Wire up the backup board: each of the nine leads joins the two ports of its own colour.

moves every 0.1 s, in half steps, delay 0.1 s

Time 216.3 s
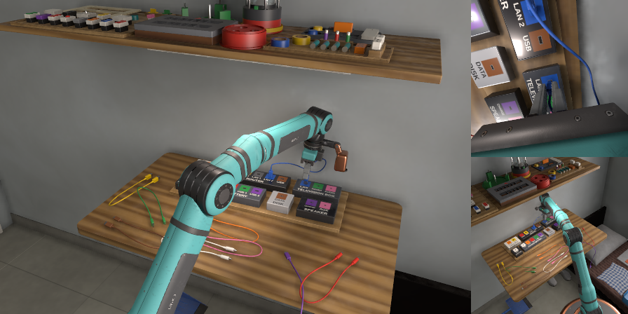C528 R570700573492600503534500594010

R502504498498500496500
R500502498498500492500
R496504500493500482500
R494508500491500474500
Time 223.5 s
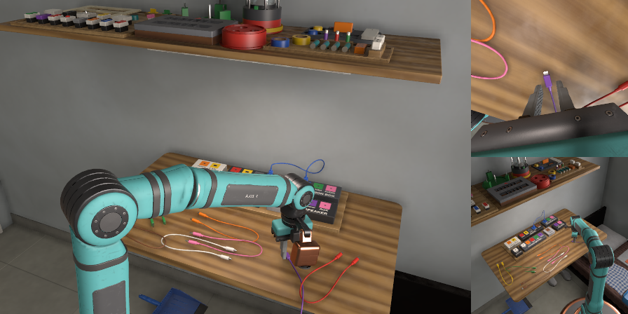C528 R546717483500600500596500528027

R498506500
hold
hold
R498498500500500500472
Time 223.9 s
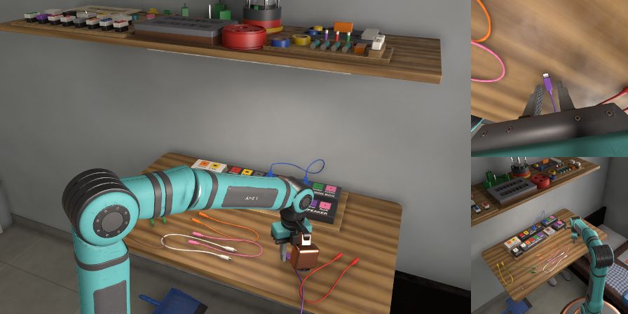C528 R546718483500600500596500528027

hold
hold
hold
R498488498
R498470498
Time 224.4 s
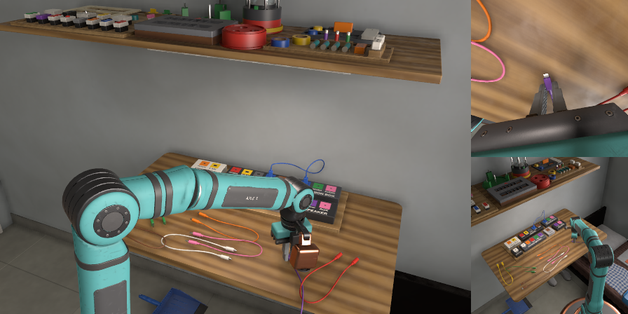C528 R546718483500600500596500528011

R498456498
R498450500
R498460500
hold
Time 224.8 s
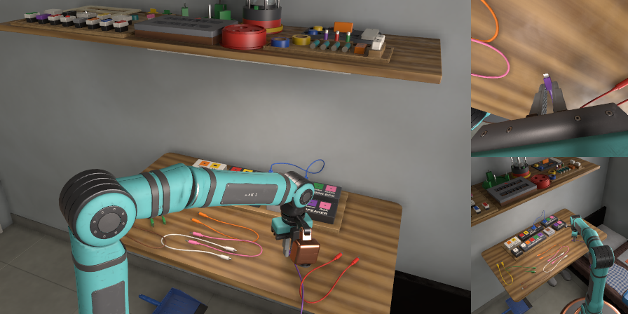C528 R546713483500600500596500528011

hold
R498496498
hold
hold
